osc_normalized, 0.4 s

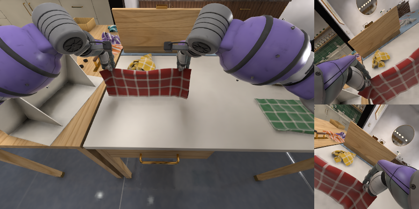R 592 -92 982, 17 0 -99, 99 0 17, 0, tips 15 43 122, 21 56 125, 4 54 123, -12 51 122. L 592 180 982, 17 0 -99, -99 0 -17, 0, tips 16 -43 122, 22 -56 125, 4 -54 125, -13 -50 122. Base. Head 0 50. Camera 180 0 1250, 64 0 -77, 0 -100 0

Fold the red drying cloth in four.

[-0.065, 0.003, -0.169, -0.001, 0.050, 0.001, 1.00, 0.000, 0.000, 0.000, 0.000, 0.000, 0.000, 0.000, 0.000, 0.000, 0.000, 0.000, 0.000, -0.069, 0.000, -0.169, 0.001, 0.052, -0.001, 1.00, 0.000, 0.000, 0.000, 0.000, 0.000, 0.000, 0.000, 0.000, 0.000, 0.000, 0.000, 0.000, 0.000, 0.000, 0.000, 0.000, 0.000]
